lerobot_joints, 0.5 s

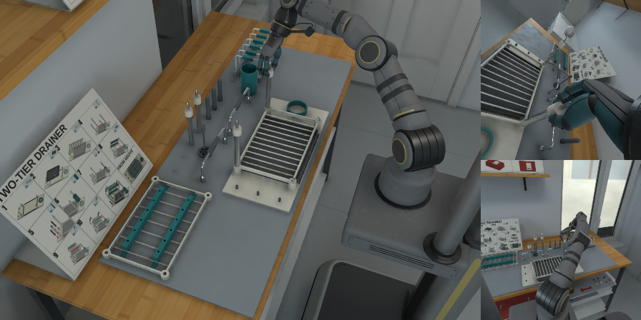R joints 53 58 42 43 2 90 -93, 522 -224 200, 0 0 -100, 40 92 0, 16, tips 12 24 104, 20 54 105, 4 52 104. Torso joints 576. Base. Camera 156 947 1141, 25 -63 -74, -93 -37 0
{"j1.pos": 52.9, "j2.pos": 58.2, "j3.pos": 42.0, "j4.pos": 42.9, "j5.pos": 2.4, "j6.pos": 89.6, "j7.pos": -93.4, "grip.pos": 20, "thumb_x.pos": 12.3, "thumb_y.pos": 24.2, "thumb_z.pos": 103.8, "index_x.pos": 20.3, "index_y.pos": 53.8, "index_z.pos": 105.2, "middle_x.pos": 4.4, "middle_y.pos": 52.5, "middle_z.pos": 104.4, "t1.pos": 576.1, "forward.pos": 0.0, "left.pos": 0.0, "turn_left.pos": 0.0}

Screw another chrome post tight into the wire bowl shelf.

{"j1.pos": 59.4, "j2.pos": 26.3, "j3.pos": 32.2, "j4.pos": 91.0, "j5.pos": 12.6, "j6.pos": 36.6, "j7.pos": -44.9, "grip.pos": 2, "thumb_x.pos": 14.9, "thumb_y.pos": 41.3, "thumb_z.pos": 98.3, "index_x.pos": 18.8, "index_y.pos": 44.5, "index_z.pos": 102.4, "middle_x.pos": 4.4, "middle_y.pos": 44.4, "middle_z.pos": 101.1, "t1.pos": 576.0, "forward.pos": 0.0, "left.pos": 0.0, "turn_left.pos": 0.0}
